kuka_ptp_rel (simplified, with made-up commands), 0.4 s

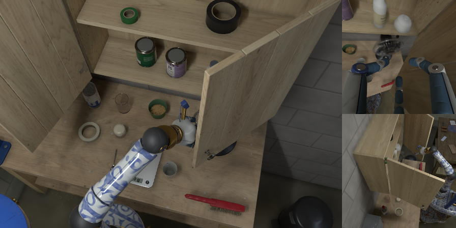R joints 58 -6 33 72 4 67 90, 502 -165 591, 67 -29 -68, -39 -92 0, 51, tips 0 -33 147, 29 17 147, -29 17 147. Torso joints 582. Camera 32 -300 1616, 41 21 -89, 44 -90 -1

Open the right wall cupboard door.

PTP_REL {A1 3.05, A2 1.15, A3 -10.83, A4 -0.38, A5 10.38, A6 1.52, A7 -15.35}
GRIP(97.6)
SET_thumb({thumb_x 0.0, thumb_y -22.7, thumb_z 0.1})
SET_index({index_x 19.4, index_y 11.3, index_z 0.2})
SET_middle({middle_x -19.5, middle_y 11.3, middle_z 0.1})
